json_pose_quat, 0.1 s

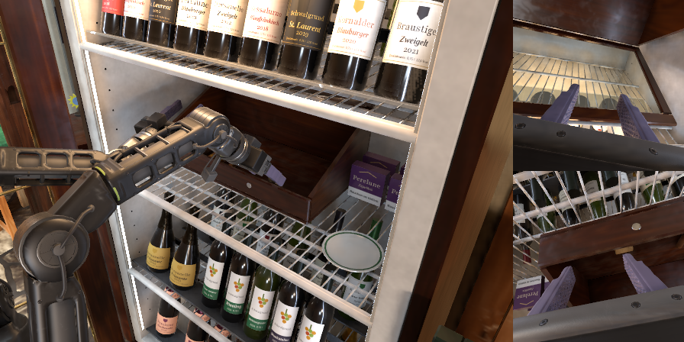R 653 -116 1315, 70 -3 -71, 4 100 -1, 75. L 619 117 1441, 96 19 20, -19 98 0, 60. Camera -18 -616 1808, 68 54 -50, 63 -78 1
{"right": {"position": [0.653, -0.116, 1.315], "rotation": [0.380, 0.017, 0.925, -0.010], "gripper": 0.075}, "left": {"position": [0.619, 0.117, 1.441], "rotation": [0.771, -0.062, 0.630, 0.073], "gripper": 0.060}}

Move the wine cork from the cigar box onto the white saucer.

{"right": {"position": [0.694, -0.080, 1.312], "rotation": [0.379, 0.021, 0.925, -0.012], "gripper": 0.072}, "left": {"position": [0.599, 0.140, 1.424], "rotation": [0.759, -0.083, 0.639, 0.095], "gripper": 0.059}}
